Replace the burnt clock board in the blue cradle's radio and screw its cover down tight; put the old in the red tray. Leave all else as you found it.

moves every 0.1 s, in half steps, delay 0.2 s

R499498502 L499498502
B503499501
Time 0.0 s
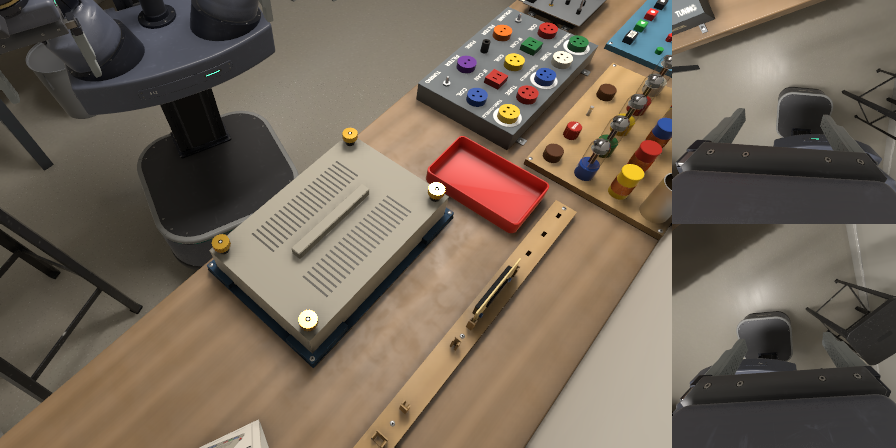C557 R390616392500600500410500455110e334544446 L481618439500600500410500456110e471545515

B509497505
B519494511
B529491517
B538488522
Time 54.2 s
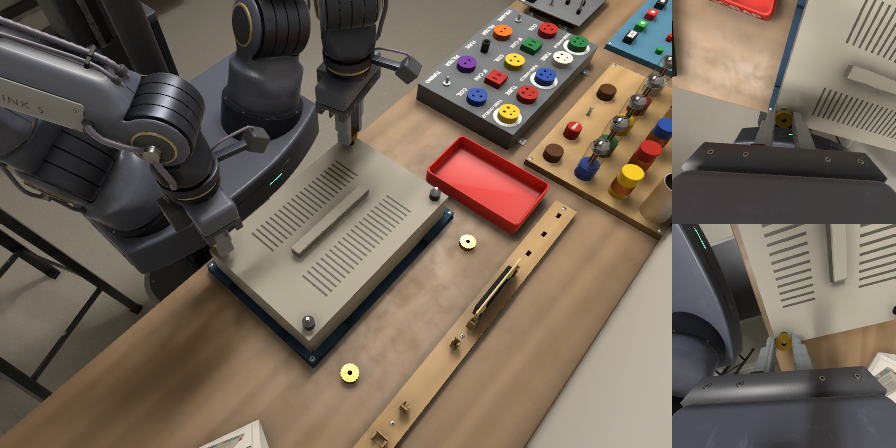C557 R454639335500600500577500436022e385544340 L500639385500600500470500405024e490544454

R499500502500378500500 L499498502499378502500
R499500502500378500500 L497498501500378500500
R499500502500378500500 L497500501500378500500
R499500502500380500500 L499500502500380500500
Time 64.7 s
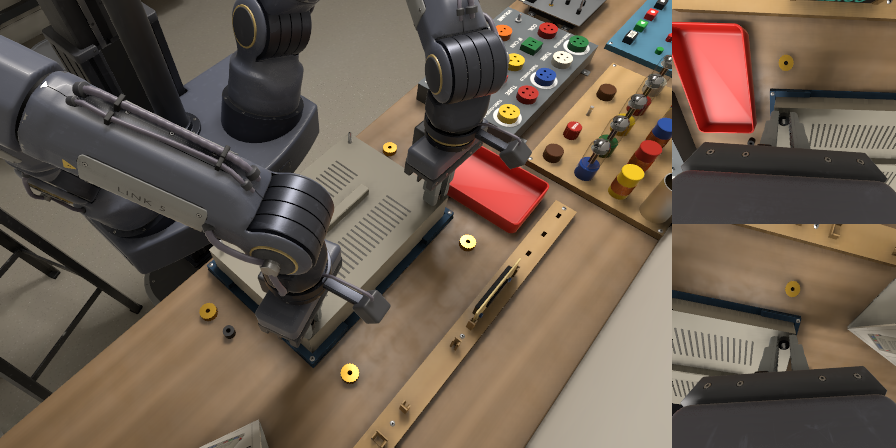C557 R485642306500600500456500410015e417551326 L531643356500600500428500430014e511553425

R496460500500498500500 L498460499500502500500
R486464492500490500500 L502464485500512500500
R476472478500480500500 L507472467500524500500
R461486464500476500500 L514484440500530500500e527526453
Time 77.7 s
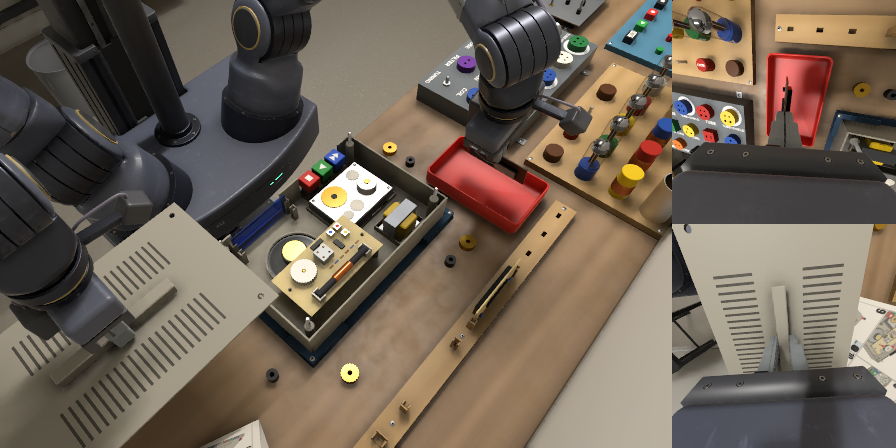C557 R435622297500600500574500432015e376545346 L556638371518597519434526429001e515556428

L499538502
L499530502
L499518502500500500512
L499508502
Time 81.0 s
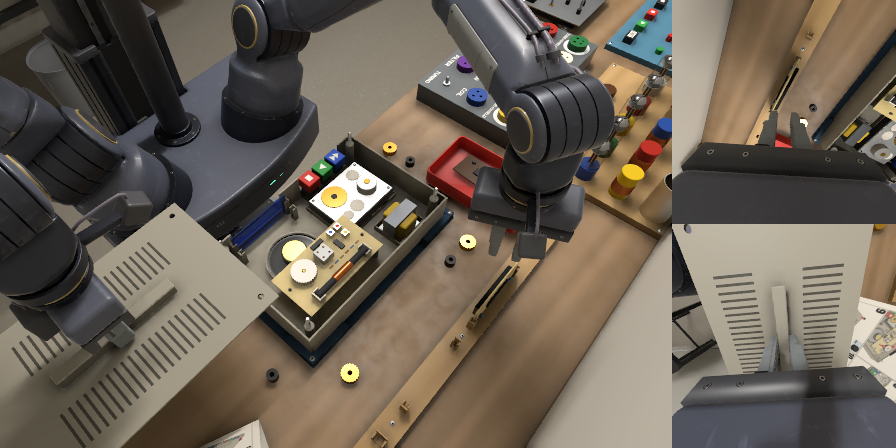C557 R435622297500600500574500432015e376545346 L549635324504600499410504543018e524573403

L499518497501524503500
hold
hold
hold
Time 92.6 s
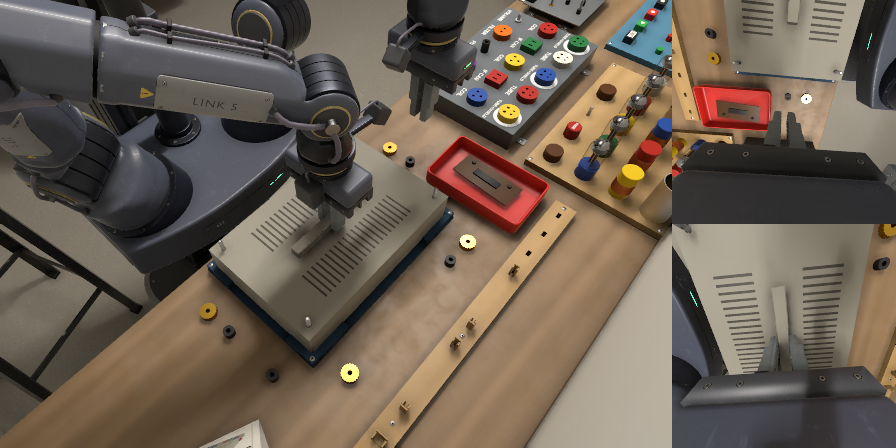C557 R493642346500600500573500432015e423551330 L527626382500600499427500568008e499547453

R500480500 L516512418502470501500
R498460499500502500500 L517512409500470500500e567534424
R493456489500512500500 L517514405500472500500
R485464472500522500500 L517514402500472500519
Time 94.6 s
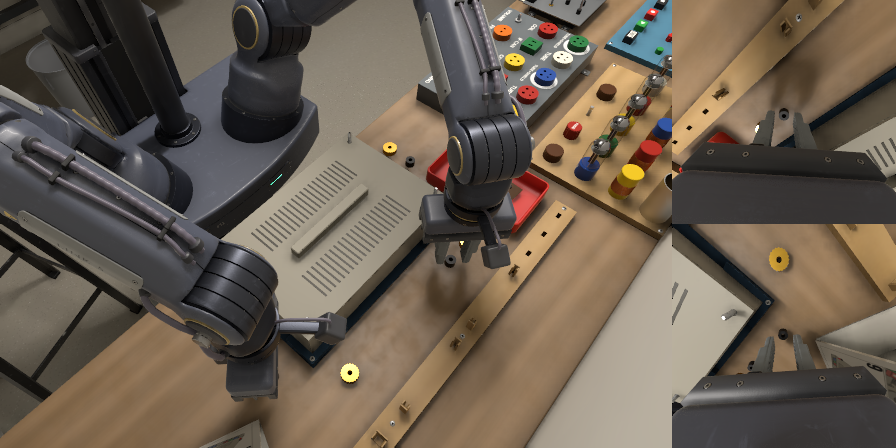C557 R472651294500600500505500400026e410552321 L537653335500600500400500496027e523569408

R499498502
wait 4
R501498503 L501498503
hold
hold
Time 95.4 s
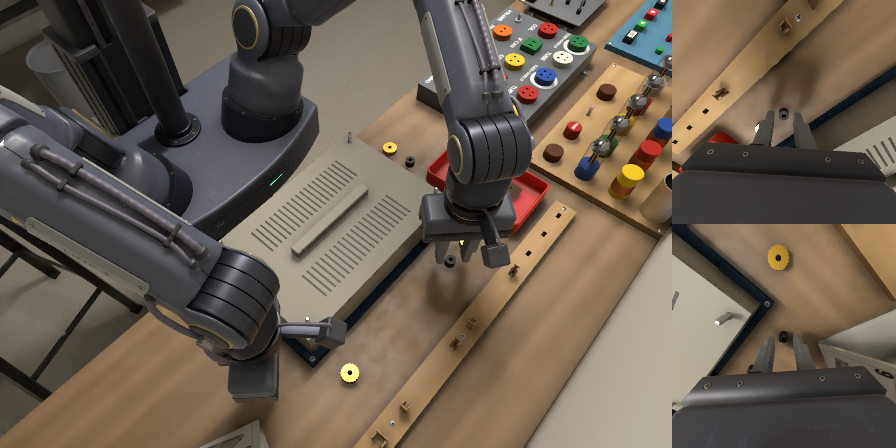C557 R472653294500600500504500400026e411553320 L537653336500600500400500496027e523568409

hold
R499510502 L499508502
R499520502 L499518502
R499520502 L499520502
R499516502500500500486 L499516502500500500486
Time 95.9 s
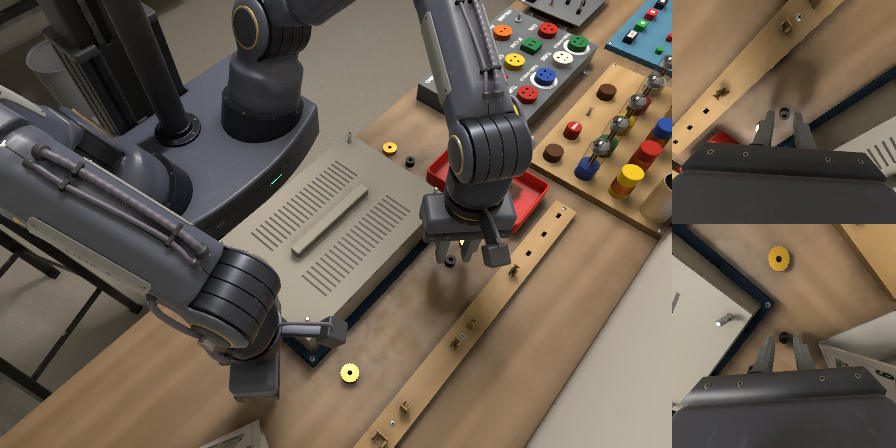C557 R473654294500600500504500400026e412554319 L537654336500600500400500496027e523569408

L499510502
hold
hold
hold
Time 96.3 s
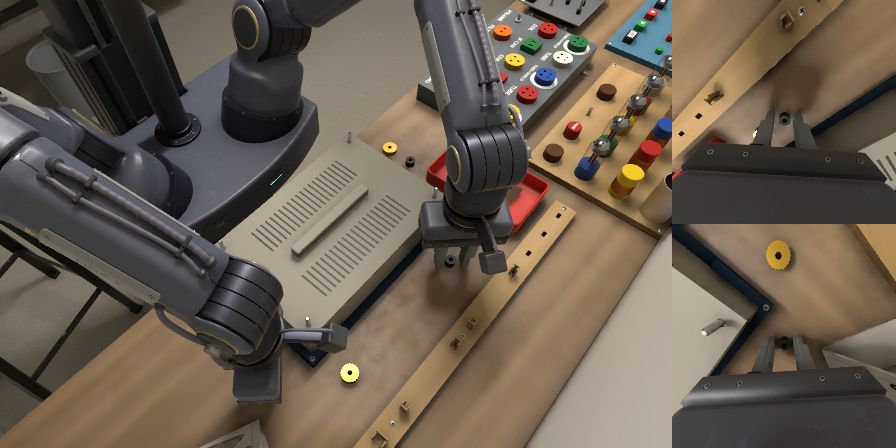C557 R473657294500600500504500400026e413554319 L537657336500600500400500496027e524570408

L499498502500500500496
R499498502498500499495
hold
R499498502500500500500 L499496502
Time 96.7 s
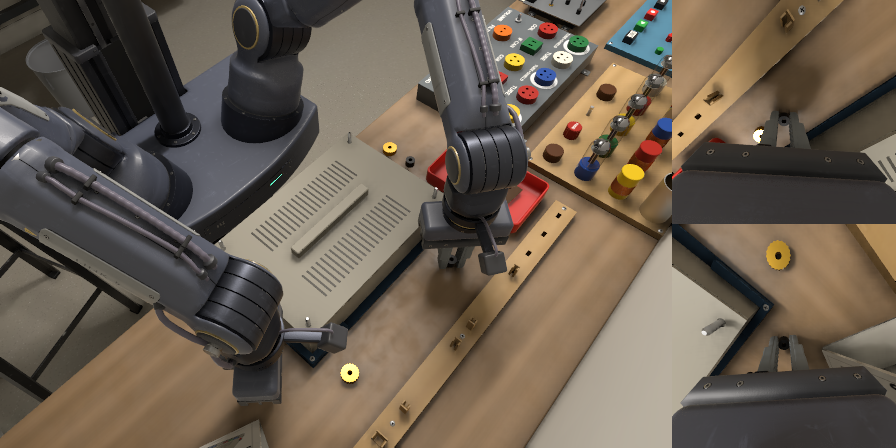C557 R473657294500600500504500400015e413554319 L537658336500600500400500496015e524570408

R499488502 L499486502
R499472502500502500500 L499472502e501498506
R499448502500506500500 L499446502500494500500
R501430503500512500500 L498424503500488500500
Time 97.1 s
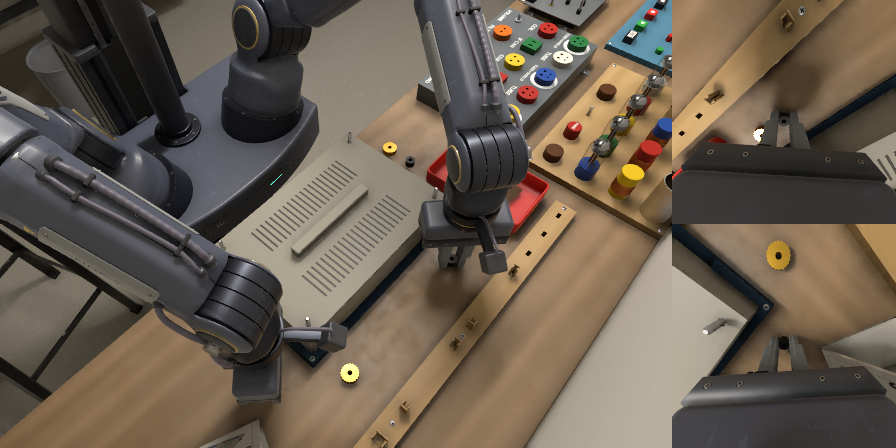C557 R473656294500600500504500400015e412554319 L537657336500600500400500496015e523570408

R504414505500516500500 L496408507500486500500
R508408510500516500500 L497406517500484500500
R519424519500516500500 L492426532500484500500
R529448530500514500500 L486452548500484500500
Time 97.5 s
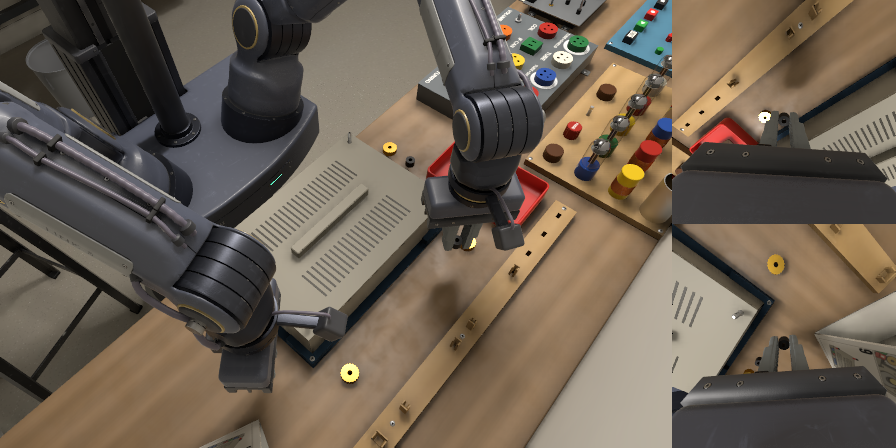C557 R473640295500600500495500400015e406550325 L536639337500600500401500487015e519563413

R543472541499514502500 L484478568502484501500
R549490547500514500500 L482492578502486501500
R541502540500512500500 L483502565500488500500
R525506525500510500500 L488506542500492500500
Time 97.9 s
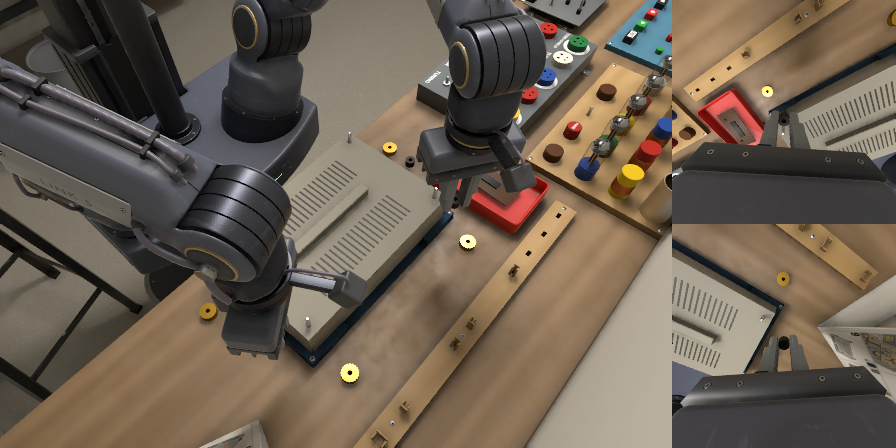C557 R481630302500600499484499401015e411549327 L533630348500600500403500475015e514556425

R511504512 L492504521
L497500505500498500500
hold
hold
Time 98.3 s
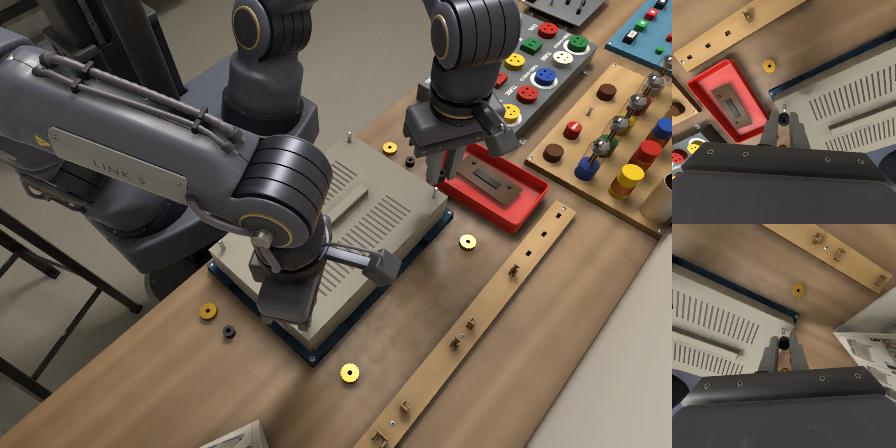C557 R486631306500600500478499403015e413550327 L531631356500600500404500471015e512554430

R499500502
hold
hold
R497500501
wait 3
R499514502 L498514503
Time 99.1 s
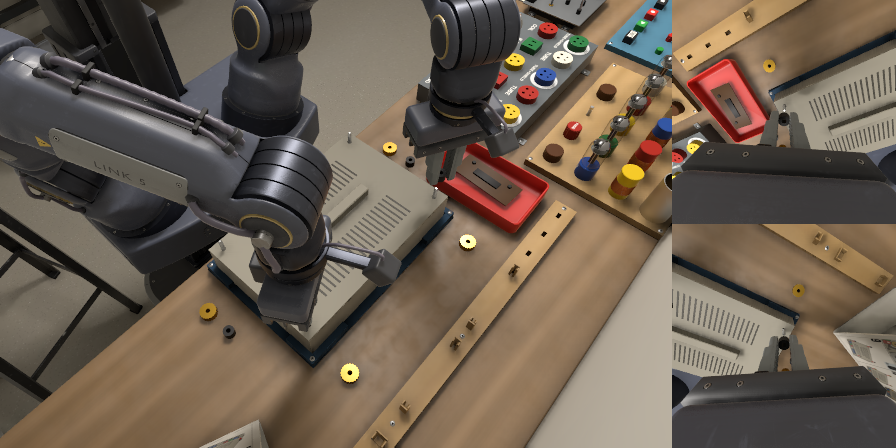C557 R485631306500600500478500402015e413550327 L531631356500600500405500470015e512554430

R499528502 L498528503
R499530502 L498528503
R499524502 L497522501
R499522502 L497522501
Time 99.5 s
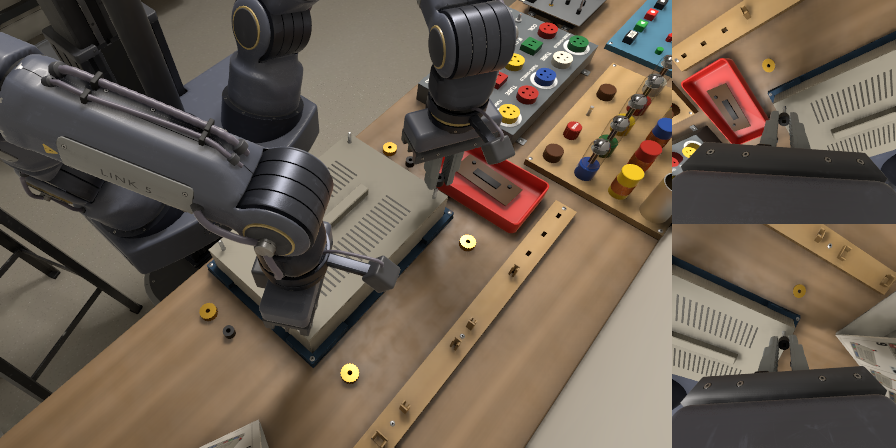C557 R485635306500600500478500402015e414550327 L531635356500600500405500470015e513554429

R497524501 L499524502
R497524501 L499524502
R499520502500500500510 L499522502500500500510
R499512502500500500509 L499512502500500500509
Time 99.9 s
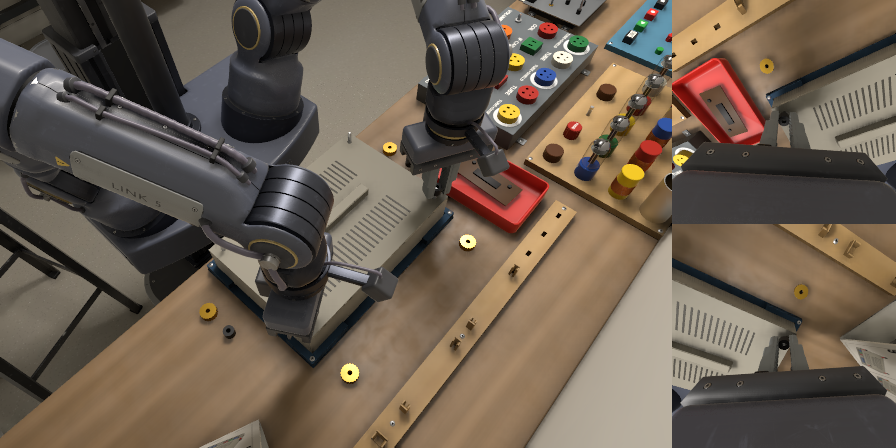C557 R485641306500600500478500402015e416551326 L531640356500600500405500470015e514555428

hold
hold
hold
hold
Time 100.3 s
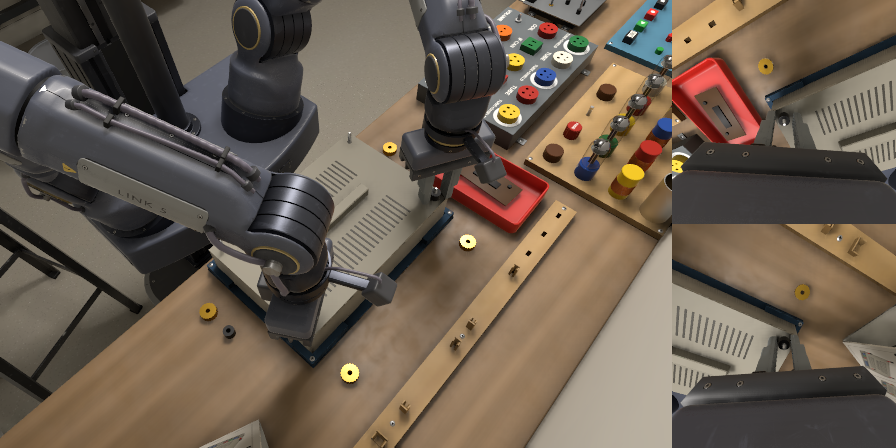C557 R485643306500600500478500402024e417551325 L531643356500600500405500470024e515556427

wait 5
R498496499
hold
R499498502
hold
R499496502 L499496502
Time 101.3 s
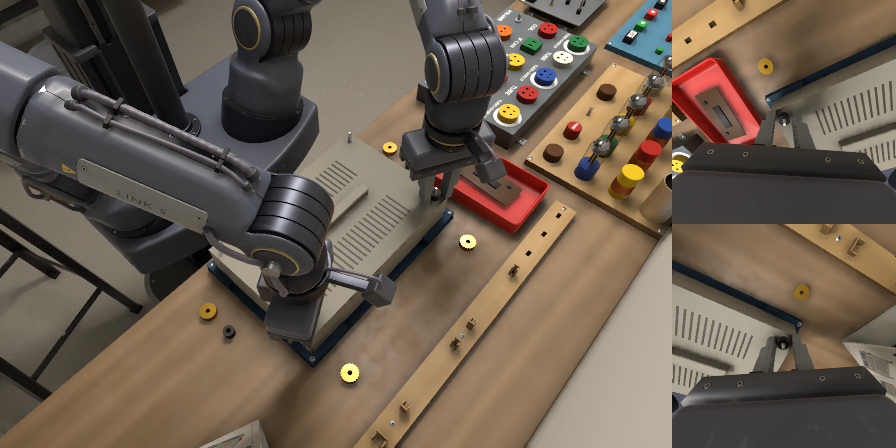C557 R485643306500600500478500402024e417551325 L531643356500600500405500470024e515556427

R497478501 L499478502
R496458502 L498460503
R486456503501506498500 L496458514500496500500
R469466504500510500500 L494466529500490500500
R439480507500512500500 L489478559500486500500
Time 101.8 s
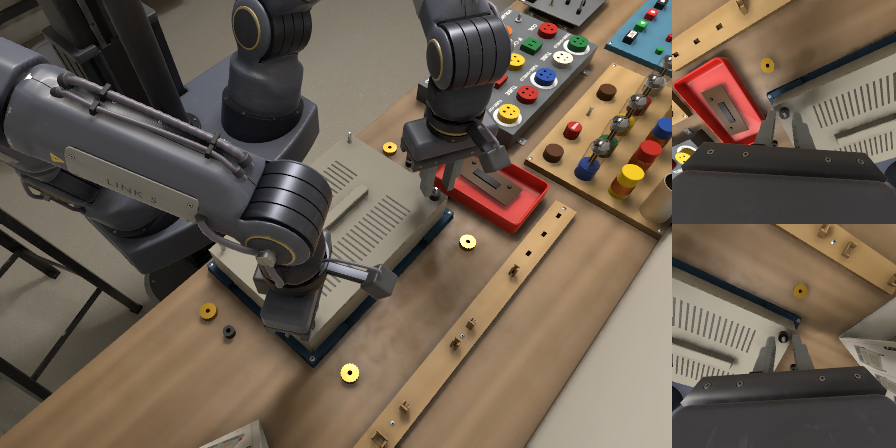C557 R485637306500600500478500403024e415550326 L531637357500600500405500470024e514555429

R414490512500514500503 L485490585500486500503
R406498514500514500500 L482498593500488500500
R413506511500512500500 L484506586500488500500
R429524508500512500500 L487524570502486501500
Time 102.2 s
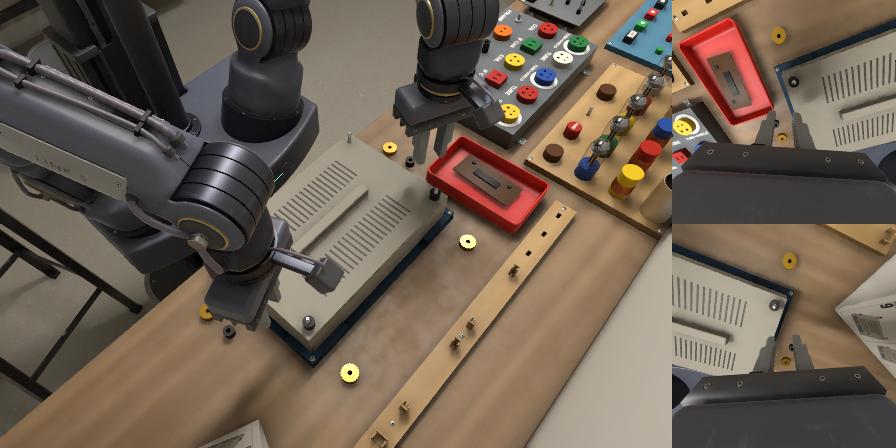C557 R471633308500600500468500405024e403547330 L529634370500600500408500461024e507550439

R449542506500514500500 L491542549502488501500
R472564504499514502500 L495566527500488500500
R486576503499512502500 L498578515500488500500
R492568502500508500500 L497566508500490500500
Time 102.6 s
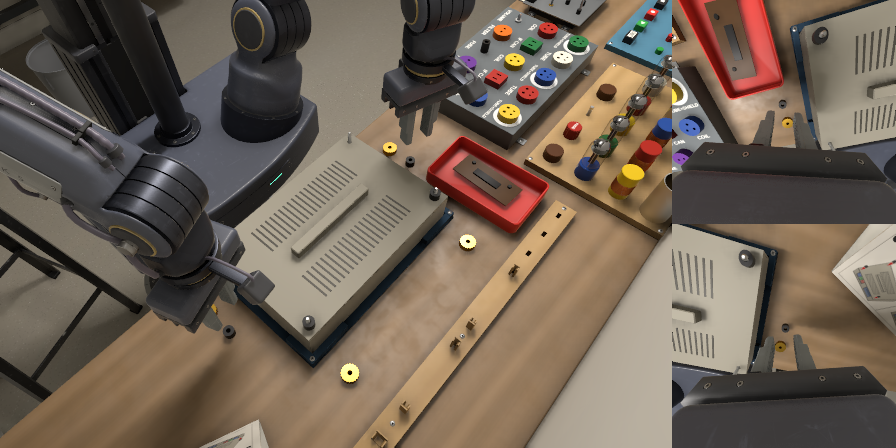C557 R457642309500600499458500409027e393545334 L526643384500600500413500451027e501547448

R497542501500506500500 L498540503500494500500
R497518501 L496518502
R499504502
L500498500
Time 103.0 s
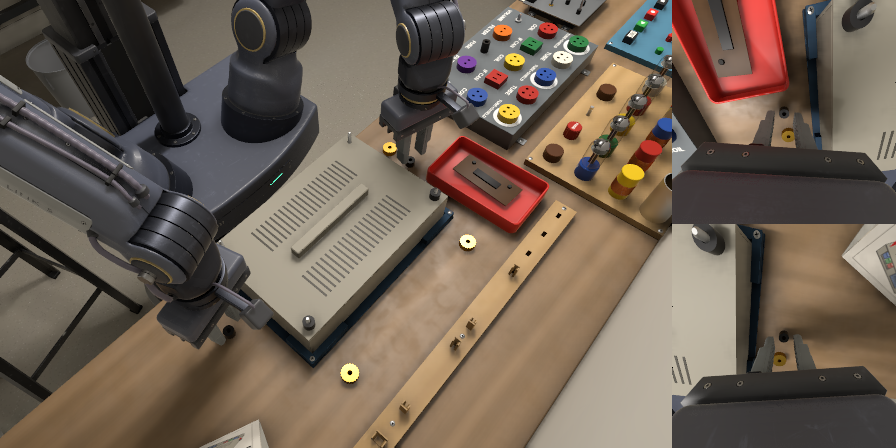C557 R456653309500600500453499412027e397546331 L526653385499600500415500447027e504549445

hold
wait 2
R499510502 L499508502e510506499
R500520500 L499518502
R500520500 L497522501
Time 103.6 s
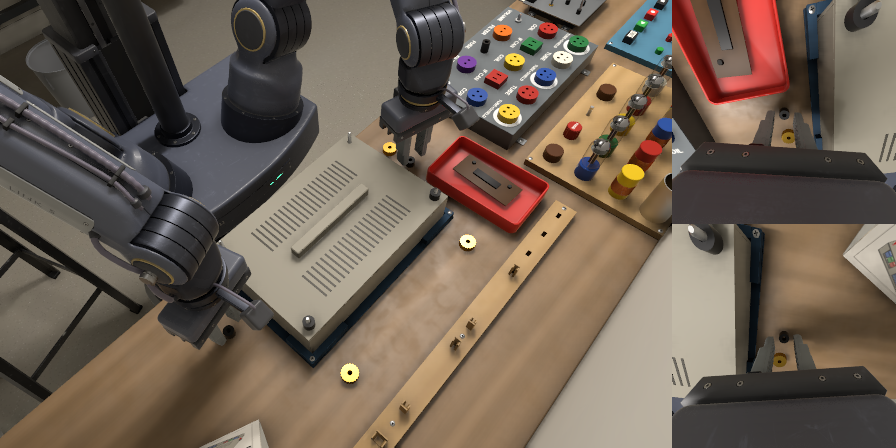C557 R456653309500600500453499412027e398546331 L526653385500600500415500447027e505549445

R498514499501500498485 L497516501500500500485
R497508501 L499508502
L499502502
hold
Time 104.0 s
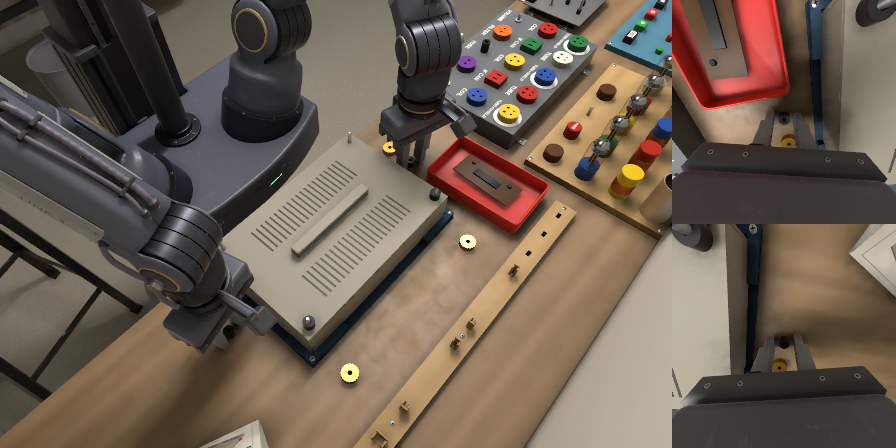C557 R456657309500600500453500412027e400547329 L526657385499600500415499447027e508550443

hold
hold
R499496502500500500496 L500496500501500498497
R499488502 L499486502
R499472502 L497472501
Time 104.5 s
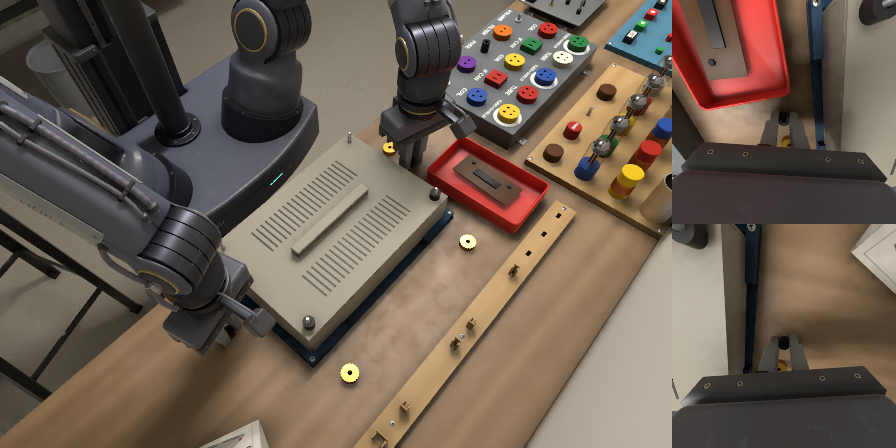C557 R456657309500600500453500411015e400547329 L526658385499600500415499447014e508550443

R499442502 L497444501
R499416502 L497418501
R498402511 L490400501
R497402524 L477402502
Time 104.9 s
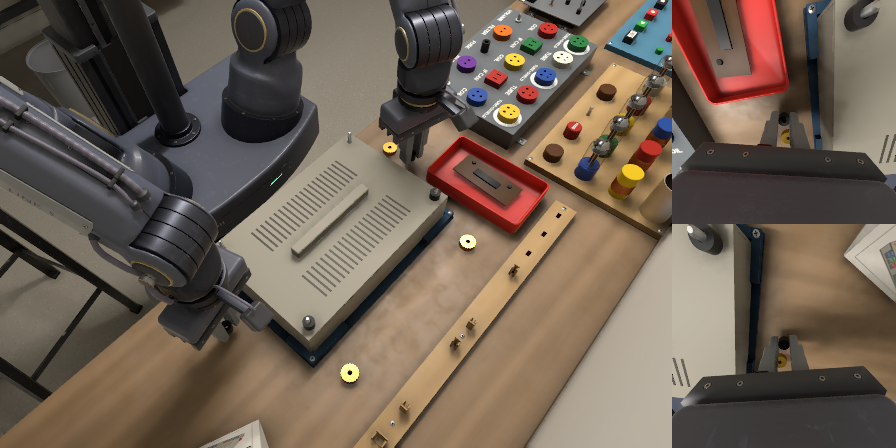C557 R456649309500600500453500412015e394546333 L526649385500600500415500447014e502548448

R495428542 L458428502
R494460562 L438458501
R492486585 L415484501
R493496597 L399496503
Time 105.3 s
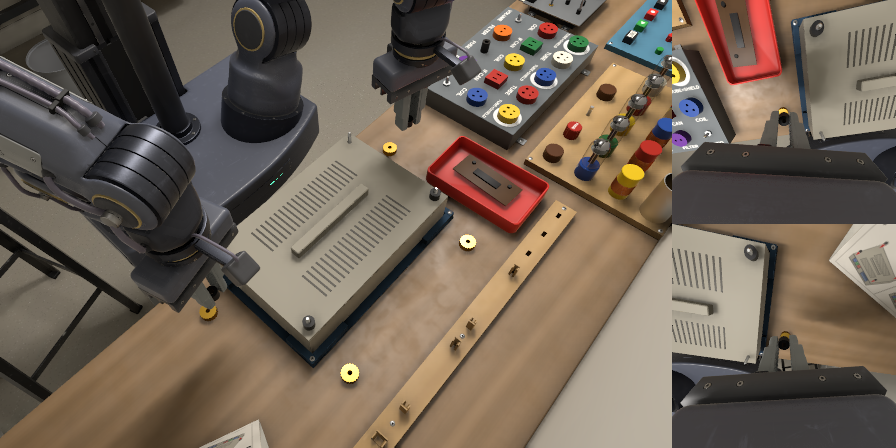C557 R456631316500600500453500412015e385545339 L519631385500600500415500447014e493545454

R492502580 L420504504
R495506553 L450506501
R497504527 L476506501
L493502500
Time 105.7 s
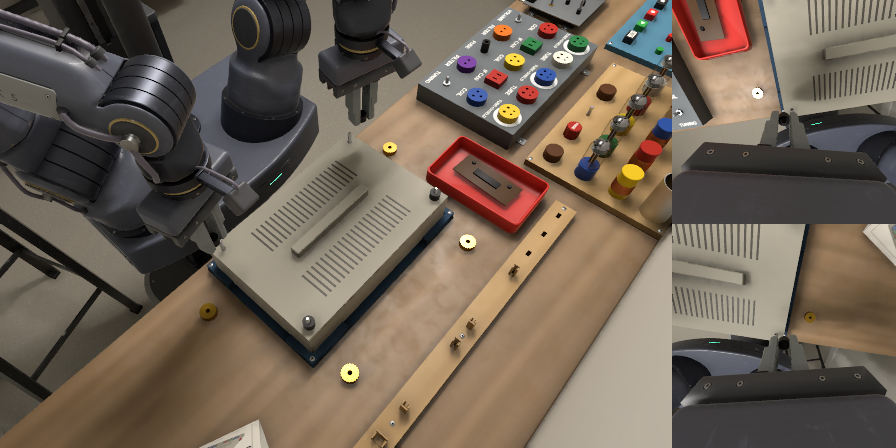C557 R454630332500600500454500411015e382545342 L503630385501600500415501447014e489545457

L497500501499500502500
hold
hold
R500516500 L499514502
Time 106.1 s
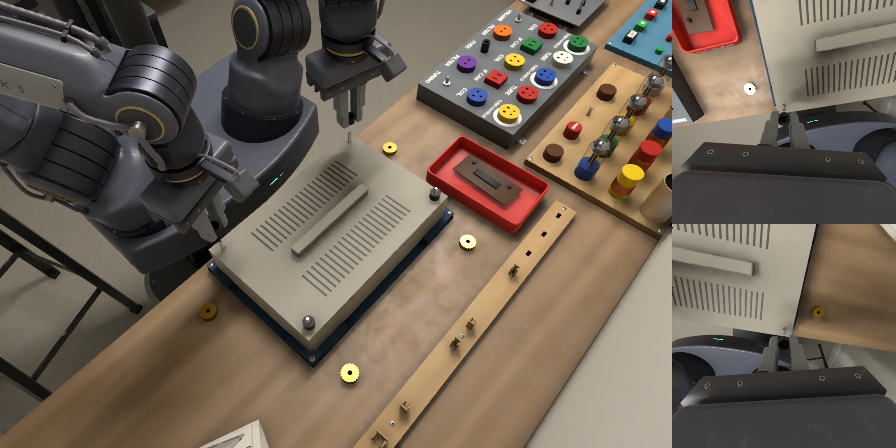C557 R454631335500600500453500411015e381545342 L500631385500600500415500447014e489545457

R498530499 L499528502
R498530499 L499528502
R499522502 L499522502
R499522502 L499522502
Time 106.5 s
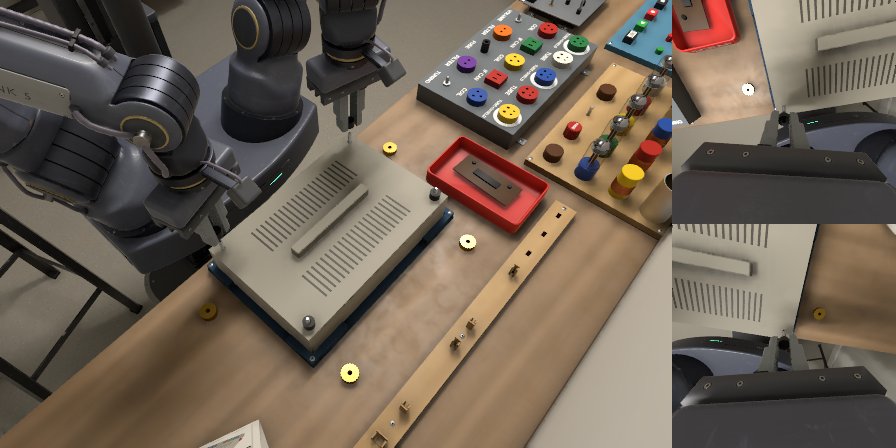C557 R454635335500600500453500412015e383544341 L500635385500600500415500447014e490545455

R499524502 L497526501
R499524502 L497526501
R497522501500500500510 L499520502500500500510
R497512501500500500509 L499512502
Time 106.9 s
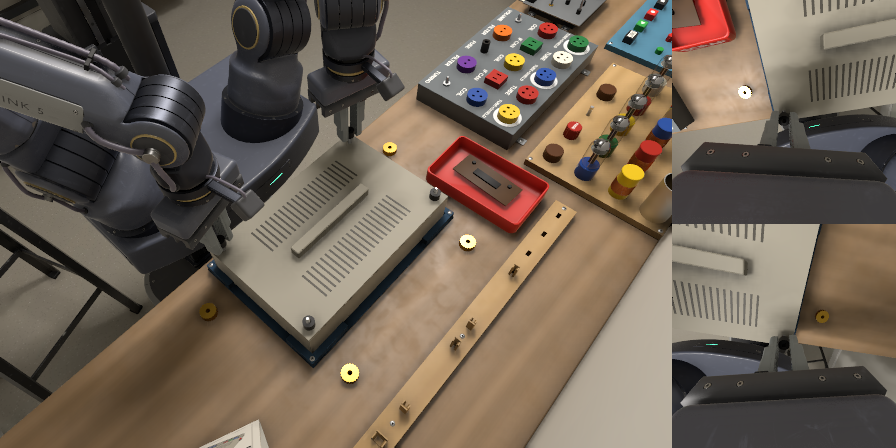C557 R454640335500600500453500412015e385544340 L500640385500600500415500447014e492545454

hold
hold
hold
hold
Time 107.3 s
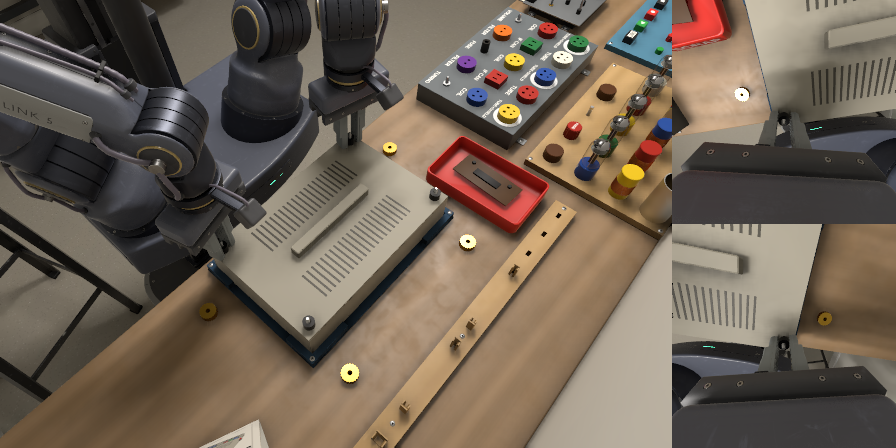C557 R454643335500600500453500411019e387544339 L500643385499600500415500447024e494545452

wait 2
R500478500 L499478502
R501458498498498499500 L500458500498496499500
R510456492498488499500 L508456491498482499500
R525466478499480502500 L524464477500464500500
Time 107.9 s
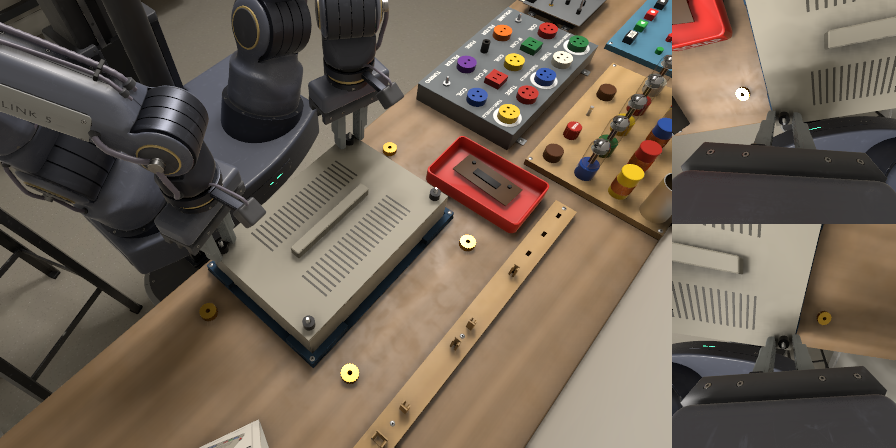C557 R454639335500600500454500411024e384544340 L500640385500600500416500446024e491545455

R549482455501476503500 L550480454502456501500
R569492435500474500500 L572492434500456500500
R581498423500474500500 L582500422500456500500
R582500422500474500510 L582500422500454500510
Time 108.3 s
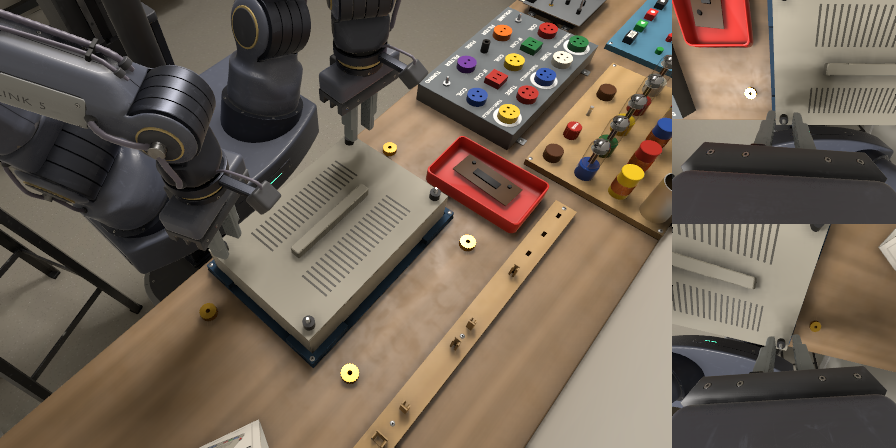C557 R462633328500600500467500405024e393545336 L508633377500600500432500426024e498546447

R582500422500474500500 L582500422500456500500e558528426
R581498423498476499500 L584498423499456497500e554534425
R580500425498476499500 L581500423499454497500
R575504429499474497500 L575502429498454499500
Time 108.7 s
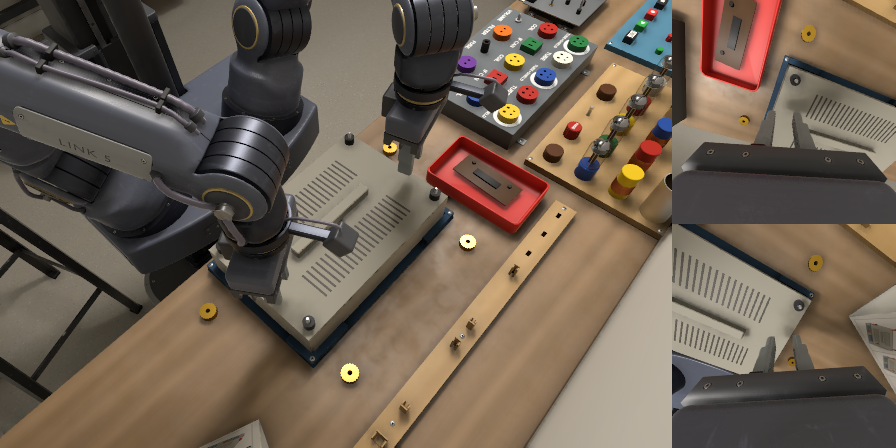C557 R480633311499600500486500401024e411549327 L526634360499600500460500408024e510552431

R557518446499474497500 L558516444498456499500
R542536460498474499500 L544536459498456499500
R524564477498474499500 L525564475498456499500
R515584488498476499500 L513584487500458500500
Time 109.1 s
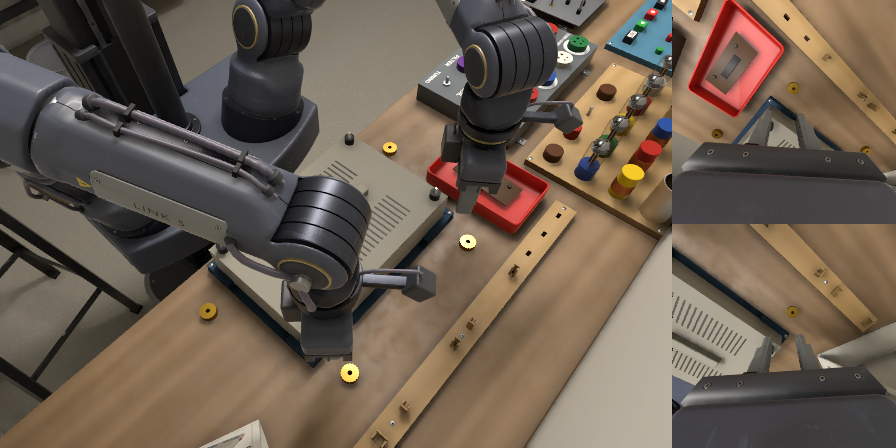C557 R494635298500600500503500400034e422555321 L540635347500600500490500401034e516558420

R505572496500484500500 L503572495500470500500
R500544500500492500500 L500546500498486499500
R496522502 L499522502498494499500
hold
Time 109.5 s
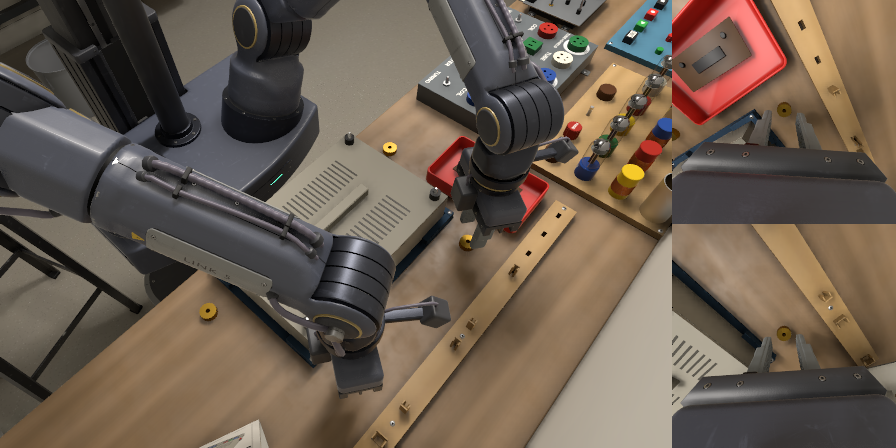C557 R498650294499600500520500402034e429562316 L544650343499600500519500402034e519563412

hold
hold
R499506502 L497506501
R499514502 L497514501
R497516501 L499518502
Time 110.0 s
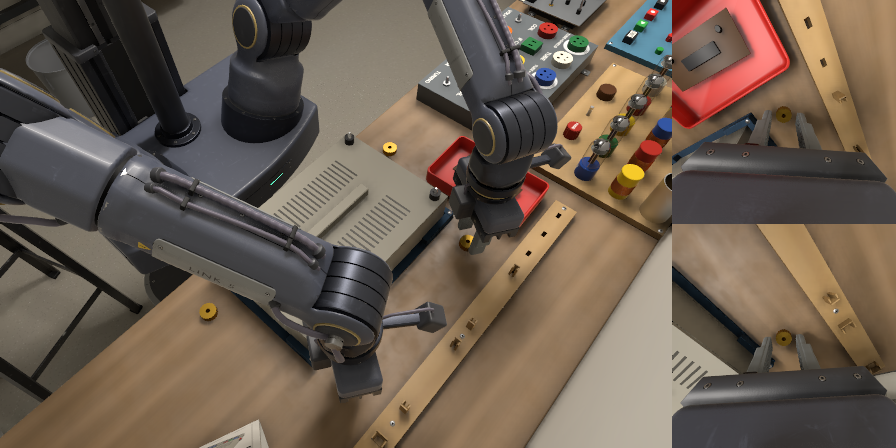C557 R498654294500600500521500402034e430563315 L545654343500600500522500402034e519564411

R497514501499500497485 L499514502501500498485
R499508502 L498508503
R499502502500500500500
hold
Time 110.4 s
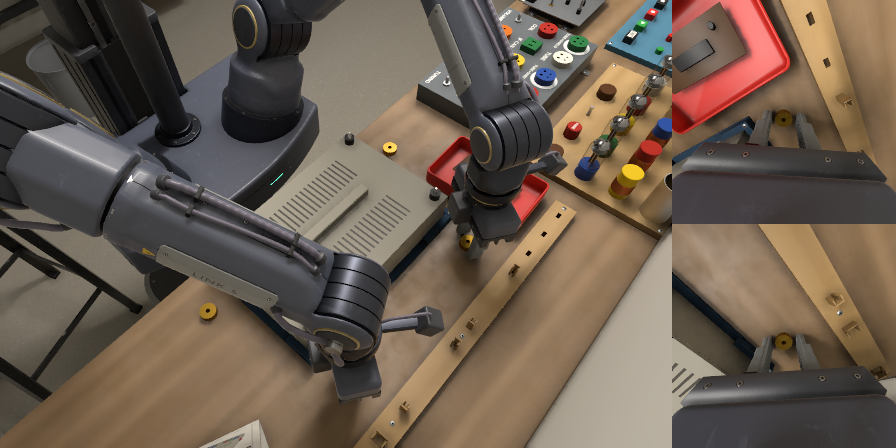C557 R498657294501600500521500402034e430563315 L544657343500600500522500402034e520565410

hold
hold
R499496502500500500493 L500496500500500500495
R499488502500500500504 L500486500
R499474502500492500500 L497474501500496500500
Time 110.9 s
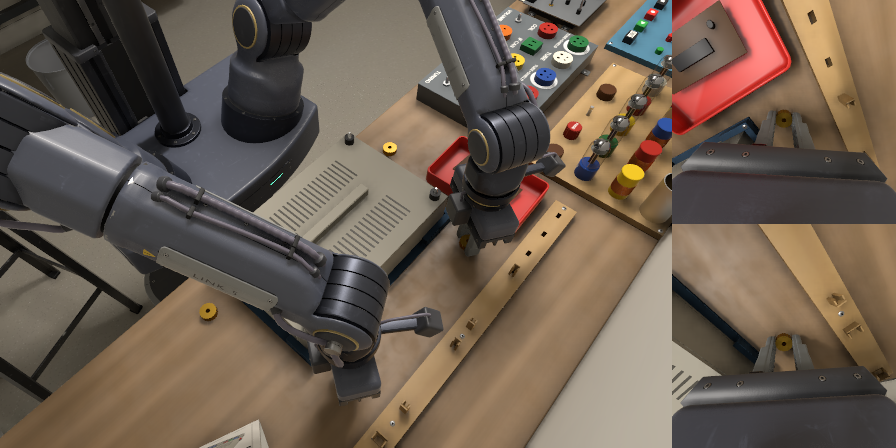C557 R498657294500600500521500402024e430563314 L544657344500600500522500402023e520565410

R499456502500454500500 L497456501500474500500
R497440501500416500500 L497438501500450500500
R497426501500398500500 L499424502500438500500
R497418505500394500500 L495418504498438499500e477478514
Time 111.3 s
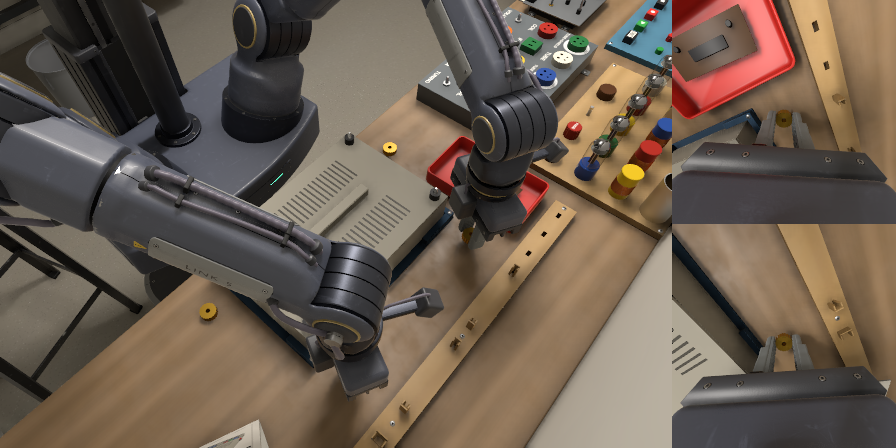C557 R498648294500600500552500415024e427562314 L544648344500600500540500408022e517562411

R490422508500394500500 L489424510500438500500
R483432515500394500500 L482432517500436500500
R473452524500396500500 L472452525500438500500
R465468533500392500500 L464470534500436500500
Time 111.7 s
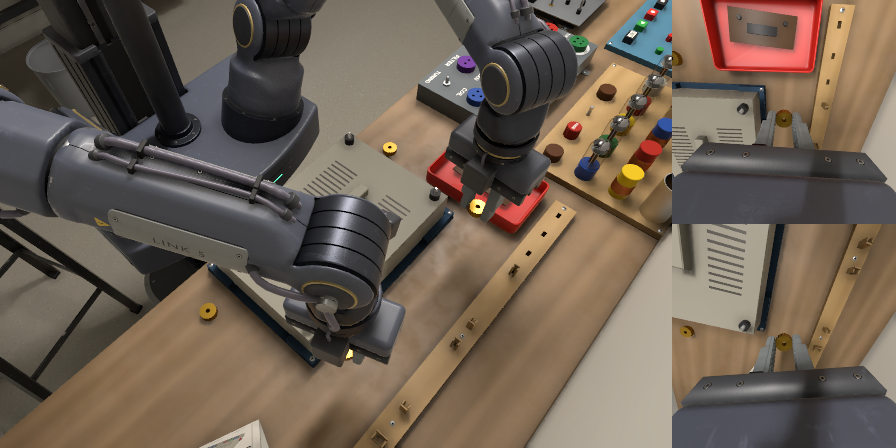C557 R496632296500600500597500477024e421560314 L542632345500600500578500437022e511556415

R459486538500394500500 L460488541500436500500
R457494542500394500500 L457496542500438500500
R467498534500418500500 L465498533500452500500
R479500522500448500500 L477498521500468500500
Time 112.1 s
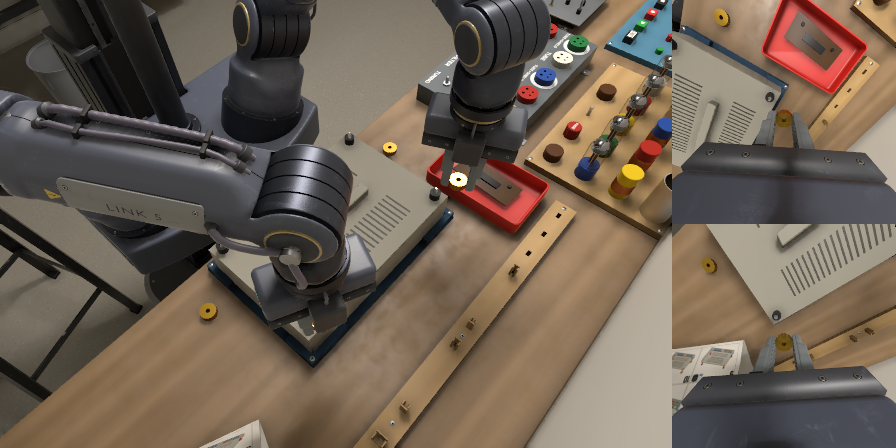C557 R488628304500600499584500554024e411557315 L534629353500600500598500480022e503550423

R491500511500474500500 L491500511500484500500
hold
L499498502
hold
